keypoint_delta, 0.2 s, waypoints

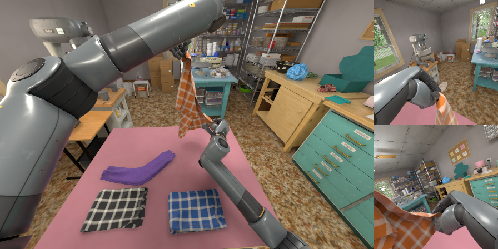R 136 393 528, -32 43 85, 86 -24 44, 0, tips 16 46 120, 24 56 124, 6 55 124, -13 50 121. L -10 68 554, 21 88 43, 78 12 -62, 0, tips 16 -49 120, 24 -58 125, 6 -51 122, -13 -50 121. Base. Head 0 37. Camera 719, 0 60 80, 100 0 0

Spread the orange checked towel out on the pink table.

R541465515492528477496523487t504524487i498482492m500491496r500500500 L497498509497505488501504491t504479488i498520490m500505498r500500500 B500500500 E500502
